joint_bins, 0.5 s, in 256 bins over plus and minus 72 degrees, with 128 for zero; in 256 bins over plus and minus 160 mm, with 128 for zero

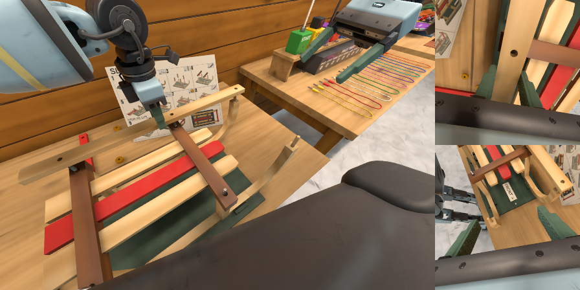R joints 153 78 -101 96 -38 92 119, 430 -356 370, -1 71 -71, 100 1 0, 96. L joints 134 13 -94 81 -75 92 -7, 528 22 245, -1 1 -100, -97 -25 1, 36. Torso joints 379. Base. Head -20 52. Camera 195 -26 514, 58 -21 -79, -34 -94 0

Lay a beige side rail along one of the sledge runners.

128 128 128 128 128 128 128 222 126 128 127 129 127 126 129 59 128 128 128 128 128 128
